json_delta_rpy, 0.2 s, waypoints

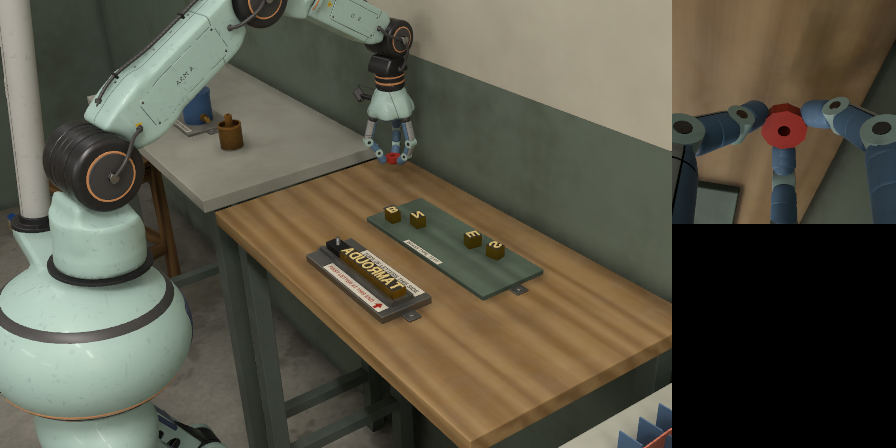R 598 102 49, -1 0 -100, 96 -29 -1, 26, tips 0 -21 147, 19 11 147, -18 10 146. Base. Camera -289 -1203 756, 43 76 -48, 85 -53 -8

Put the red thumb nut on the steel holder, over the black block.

{"arm": {"position": {"x": -8.0, "y": -7.0, "z": 24.0}, "rotation": {"roll": -0.1, "pitch": 0.1, "yaw": -0.4}, "grip": 0.08, "thumb": {"thumb_x": 0.0, "thumb_y": 5.9, "thumb_z": -2.0}, "index": {"index_x": -6.4, "index_y": -4.1, "index_z": -2.7}, "middle": {"middle_x": 5.1, "middle_y": -2.9, "middle_z": -2.7}}, "base": {"forward": 0.1, "left": 0.3, "turn_left": 0.0}}
